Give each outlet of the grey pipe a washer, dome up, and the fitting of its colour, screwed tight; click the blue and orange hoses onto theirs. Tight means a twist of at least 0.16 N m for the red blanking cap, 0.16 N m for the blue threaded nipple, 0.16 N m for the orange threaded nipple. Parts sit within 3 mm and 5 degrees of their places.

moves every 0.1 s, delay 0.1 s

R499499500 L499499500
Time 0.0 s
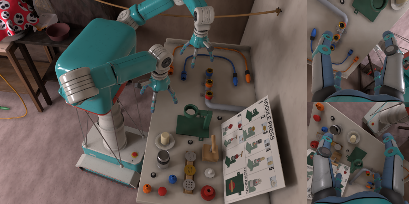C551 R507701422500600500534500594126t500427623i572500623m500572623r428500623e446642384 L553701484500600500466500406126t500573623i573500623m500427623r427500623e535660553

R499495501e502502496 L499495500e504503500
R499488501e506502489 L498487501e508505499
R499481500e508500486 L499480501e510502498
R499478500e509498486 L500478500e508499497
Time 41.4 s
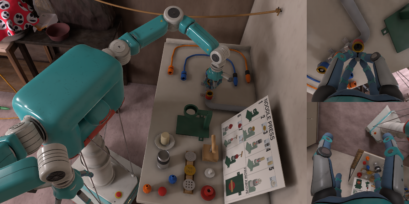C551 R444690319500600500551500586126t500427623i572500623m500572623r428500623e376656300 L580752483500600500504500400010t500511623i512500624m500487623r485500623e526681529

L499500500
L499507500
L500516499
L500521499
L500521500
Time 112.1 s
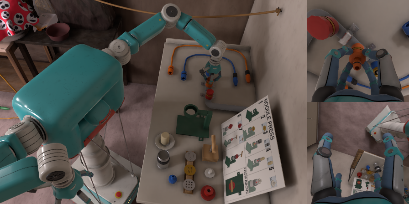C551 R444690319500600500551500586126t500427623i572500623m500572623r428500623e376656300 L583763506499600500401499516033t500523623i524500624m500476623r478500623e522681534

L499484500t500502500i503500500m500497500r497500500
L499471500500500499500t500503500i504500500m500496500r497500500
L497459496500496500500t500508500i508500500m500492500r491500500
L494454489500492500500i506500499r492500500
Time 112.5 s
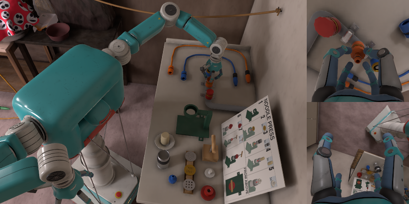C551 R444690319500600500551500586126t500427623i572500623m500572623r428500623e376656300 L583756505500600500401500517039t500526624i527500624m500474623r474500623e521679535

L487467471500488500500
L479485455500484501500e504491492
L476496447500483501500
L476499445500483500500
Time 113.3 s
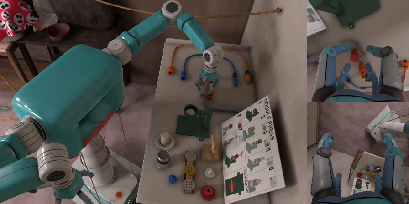C551 R444690319500600500551500586126t500427623i572500623m500572623r428500623e376656300 L568743470501600500403501474053t500533624i533500623m500467623r467500623e526673527

L476499446499482500500e516494466
L476498447500482500500
L475498446500483500500
L476499446500483500500
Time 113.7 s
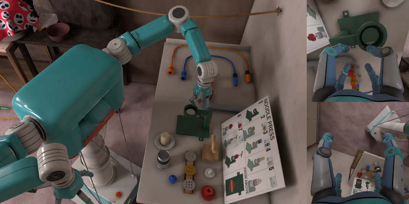C551 R444690319500600500551500586126t500427623i572500623m500572623r428500623e376656300 L558743446500600500413500450053t500533624i533500623m500467623r467500623e533672512

L476499446499482500500e510498453
L476498447499482501500e506496451
L476498447499483500500
L476499446500483500500
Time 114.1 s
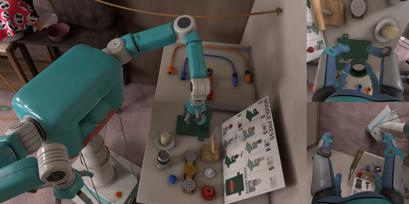C551 R444691319500600500551500586126t500427623i572500623m500572623r428500623e376656300 L548743422500600500429500430053t500533624i533500623m500467623r467500623e538671491

L476499447500483500500
L476498447500483500500
L476498447499483500500
L476500446499482500500e484502447
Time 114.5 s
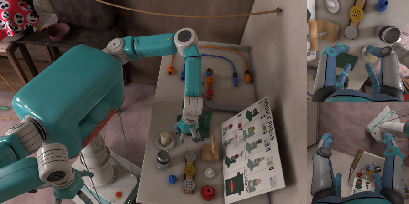C551 R444690319500600500551500586126t500427623i572500623m500572623r428500623e376656300 L538743398500600501449501414053t500533624i533500623m500467623r467500623e537671468

L477506448500482500500
L478514452500481500500
L484529464499482500500
L490540477499483500500
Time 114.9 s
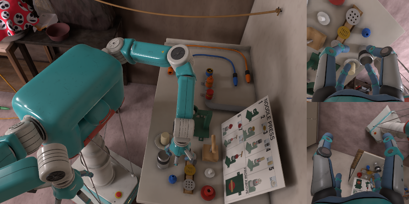C551 R444691319500600500551500586126t500427623i572500623m500572623r428500623e376656300 L528746375500600501475501403053t500533624i533500623m500467623r467500623e529675445

L494537488499487500500
L496527493500492499500
L498513497500496499500
hold
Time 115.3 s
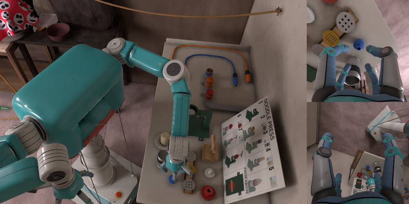C551 R444690319500600500551500586126t500427623i572500623m500572623r428500623e376656300 L525762368500600500494500400053t500533624i533500623m500467623r467500623e525684436

L500499501
hold
hold
hold
L500509500
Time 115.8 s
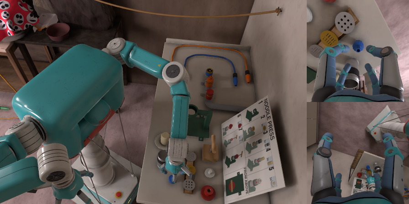C551 R444690319500600500551500586126t500427623i572500623m500572623r428500623e376656300 L525763367500600500496500400053t500533624i533500623m500467623r467500623e525685436

L500520499
L499528499
L499529499
L500524500
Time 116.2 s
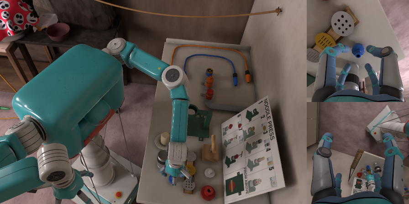C551 R444690319500600500551500586126t500427623i572500623m500572623r428500623e376656300 L525771367500600500495500400053t500533624i533500623m500467623r467500623e524690434

L500517501
L499508500
hold
hold
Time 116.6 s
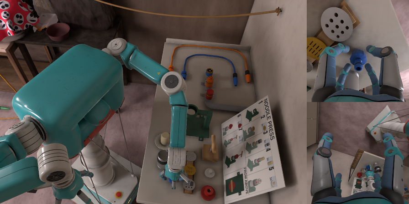C551 R444690319500600500551500586126t500427623i572500623m500572623r428500623e376656300 L525779367500600500495500400053t500533624i533500623m500467623r467500623e523696433

hold
L500498501t500494500i495500500m500505500r505500500
hold
Lt500494500i495500500m500505500r506500500
Lt500494500i495500500m500505500r506500500
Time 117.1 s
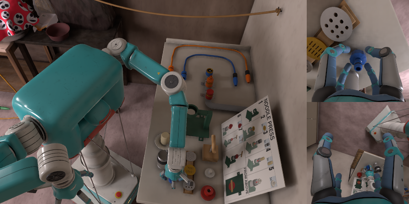C551 R444690319500600500551500586126t500427623i572500623m500572623r428500623e376656300 L525779367500600500495500400046t500529624i530500623m500470623r470500623e523696433

Lt500494500i495500500m500505500r506500500
Lt500494500i495500500m500505500r506500500
Lt500494500i495500500m500505500r506500500
Lt500499499i495500500m500500499r501500499
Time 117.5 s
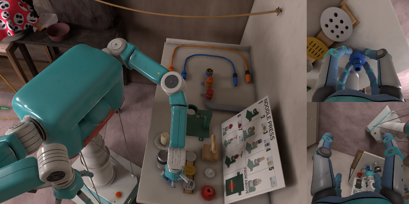C551 R444690319500600500551500586126t500427623i572500623m500572623r428500623e376656300 L525779367500600500495500400035t500523624i525500623m500474623r475500624e523696433

Lt500495497i495500498m500506497r507500497
Lt500489495i487500494m500515494r515500493
Lt500485494i482500491m500521492r521500491
Lt500488495i485500494m500516494r517500493
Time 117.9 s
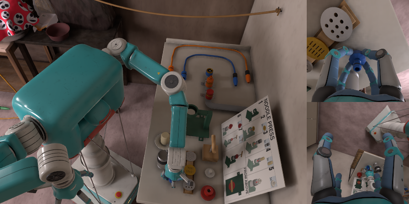C551 R444690319500600500551500586126t500427623i572500623m500572623r428500623e376656300 L525779367500600500495500400033t500522623i523500623m500475623r477500623e523696433

L499491500
L499478500
L500462500
L500449501
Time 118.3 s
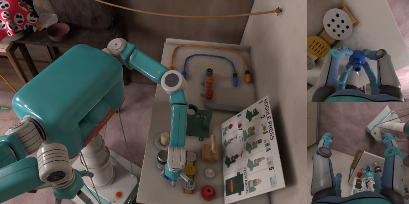C551 R444690319500600500551500586126t500427623i572500623m500572623r428500623e376656300 L525775367500600500495500400032t500521623i523500623m500476623r477500623e524693434

L499441501
L499437501e498462508
L502444509500493501500
L508457523500480501500
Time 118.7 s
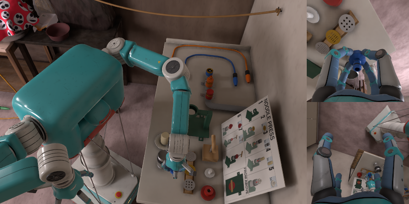C551 R444691319500600500551500586126t500427623i572500623m500572623r428500623e376656300 L525751367500600500495500400032t500521623i523500623m500476623r477500623e524678437

L514475538500468500500
L519489550500461500500
L521497556500458501500
L522499558500457501500
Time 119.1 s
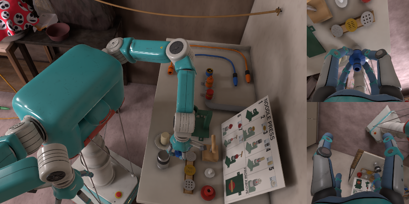C551 R444690319500600500551500586126t500427623i572500623m500572623r428500623e376656300 L530739382500600500537500407032t500521623i523500623m500476623r477500623e530667452

L522499558501457500500t500488495i484500493m500517493
L521499557501458500500t500486494i482500492m500519492r519500492e503485549
L521499557500458500500t500485493i480500490m500521490r521500490
L522498557500457500500
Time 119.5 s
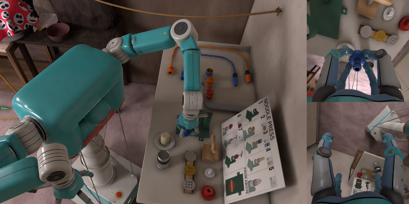C551 R444690319500600500551500586126t500427623i572500623m500572623r428500623e376656300 L540739407500600500585500448032t500521623i523500623m500476623r477500623e534660475

L522499557501458501500
L522498557500458500500t500489495i486500494m500516494r516500494
L522499558500457500500
L522499557500457500500e488500543
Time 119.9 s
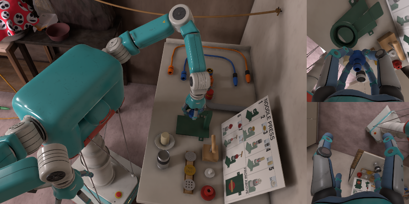C551 R444691319500600500551500586126t500427623i572500623m500572623r428500623e376656300 L550739432500600499600500510032t500521623i523500623m500476623r477500623e532658498

L522499558501457501500
L522498557501458501500e487511541
L523498558500458500500
L522499557500458500500
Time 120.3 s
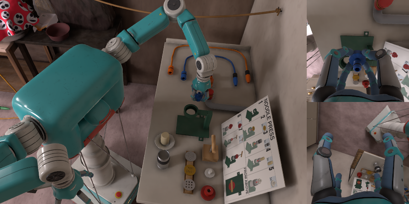C551 R444691319500600500551500586126t500427623i572500623m500572623r428500623e376656300 L559739458500600500573500568032t500521623i523500623m500476623r477500623e526660517

L522499557501458500500e485516533
L522499557501457500500e485515529
L523499558500457500500e485510523
L523498558500458500500
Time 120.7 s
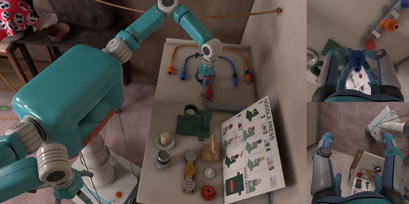C551 R444690319500600500551500586126t500427623i572500623m500572623r428500623e376656300 L569739483500600500518500598032t500521623i523500623m500476623r477500623e519667532

L522498557500458500500
L522499557500457500500
L522500557500458500500
L521499555500460500500
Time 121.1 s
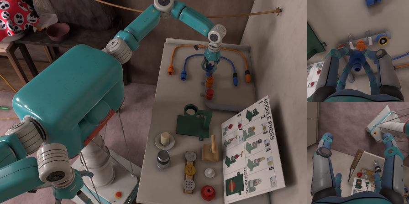C551 R444690319500600500551500586126t500427623i572500623m500572623r428500623e376656300 L579739508500600500455500589032t500521623i523500623m500476623r477500623e514670538

L517504545500464500500
L511512528501472500500
L505514513501482500500
hold
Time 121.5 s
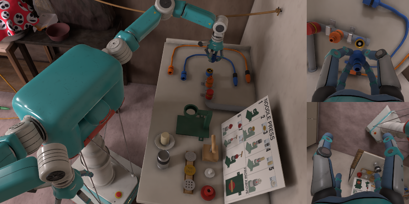C551 R444690319500600500551500586126t500427623i572500623m500572623r428500623e376656300 L586742527500600500416500554032t500521623i523500623m500476623r477500623e516672538

L500500501
hold
L499499500500500500500
L499499500
hold
